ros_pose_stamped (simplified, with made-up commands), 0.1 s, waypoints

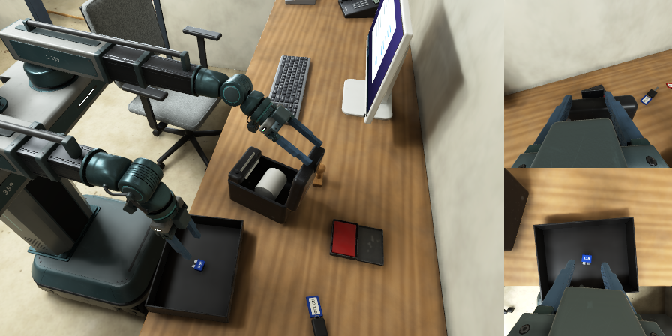R 615 -217 135, 28 -2 -96, -8 -100 0, 46. L 859 36 254, 85 -24 -46, -28 -96 -1, 58. Camera 842 -530 864, -15 61 -78, 97 23 -1
right_pose: {position: {x: 0.6148, y: -0.2166, z: 0.1347}, orientation: {x: 0.989, y: -0.039, z: 0.141, w: 0.005}}
right_gripper: {position: 0.0462}
left_pose: {position: {x: 0.8593, y: 0.0357, z: 0.2536}, orientation: {x: 0.846, y: -0.121, z: 0.514, w: 0.070}}
left_gripper: {position: 0.0577}

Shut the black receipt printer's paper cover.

right_pose: {position: {x: 0.6143, y: -0.2171, z: 0.1357}, orientation: {x: 0.990, y: -0.039, z: 0.137, w: 0.006}}
left_pose: {position: {x: 0.8680, y: 0.0260, z: 0.2508}, orientation: {x: 0.843, y: -0.124, z: 0.517, w: 0.076}}
